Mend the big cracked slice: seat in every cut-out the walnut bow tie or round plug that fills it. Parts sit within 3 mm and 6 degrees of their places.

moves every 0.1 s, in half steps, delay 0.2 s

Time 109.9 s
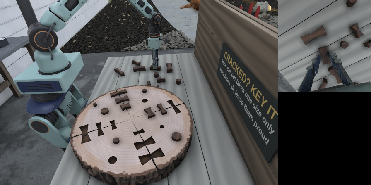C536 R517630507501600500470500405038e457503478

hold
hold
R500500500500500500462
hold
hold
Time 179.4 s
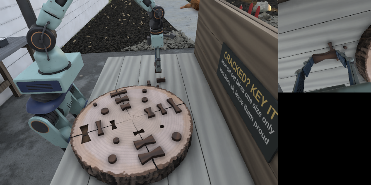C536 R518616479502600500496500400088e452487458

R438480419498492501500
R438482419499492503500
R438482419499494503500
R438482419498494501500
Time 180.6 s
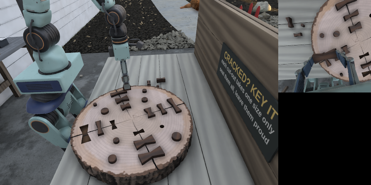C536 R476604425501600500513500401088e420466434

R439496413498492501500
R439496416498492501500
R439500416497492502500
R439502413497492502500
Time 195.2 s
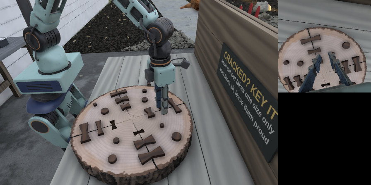C536 R512606381502600499530499405031e449485416

R510504611500508500500
R510508609501510502500
R512514610501510502500
R510518609500508500500
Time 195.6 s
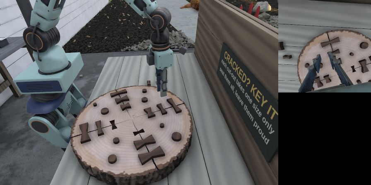C536 R515605402502600499524498403031e448482428

R509522607500508500500
R509524607503510501500
R512526608503510501500
R511530606500508500500
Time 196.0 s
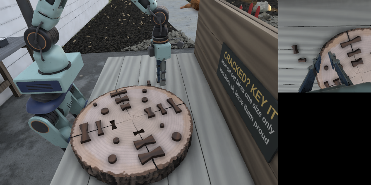C536 R517608426501600498517498402031e450483439

R510534604500508500500
R510538601502508499500
R509540585502508499500
R507538568502506499500e516530545
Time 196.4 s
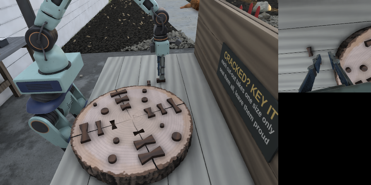C536 R520615452500600499510499400031e454487451

R503532544e512524533
R503526527500502500500e511518517
R502518511e508510504
R501510504e503504501
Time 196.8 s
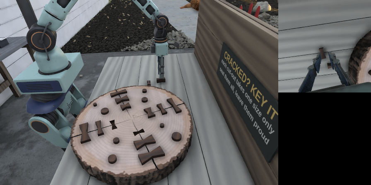C536 R521623468501600499505499400031e458493460

R500502500502500499500e499500498
hold
hold
hold
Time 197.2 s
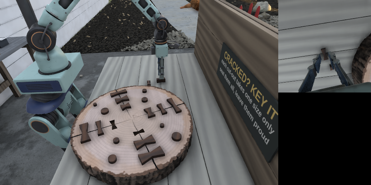C536 R522626469501600499505499400031e459495461

R500514500
R500526500
R500526500
R500518500
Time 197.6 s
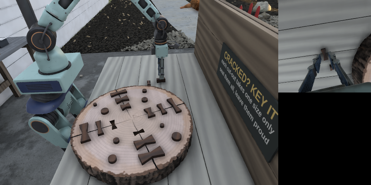C536 R522627469501600500505500400031e459496461

R500510500
R500506500
hold
hold
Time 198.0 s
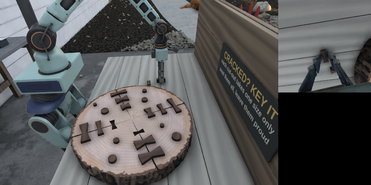C536 R522631469501600500505500400031e461498461

R500500500500500500469
hold
hold
hold
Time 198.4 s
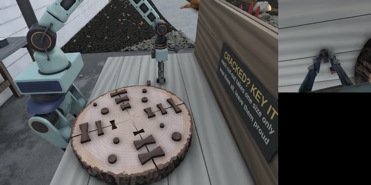C536 R522632469501600500505500400029e461498461

hold
hold
hold
hold
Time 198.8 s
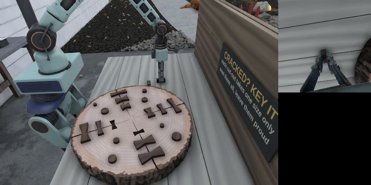C536 R522632469501600500505500400014e461498461

R497478495500502500500
R492456488500504500500
R481442472500512500500
R470436452500520500500
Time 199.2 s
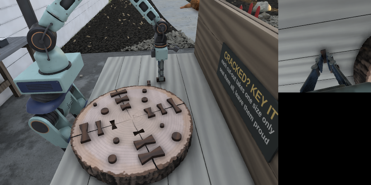C536 R522630469501600500504499400014e460497461

R456438435500526500500
R449444424500532500500
R444456417499534503500
R445464411499536503500
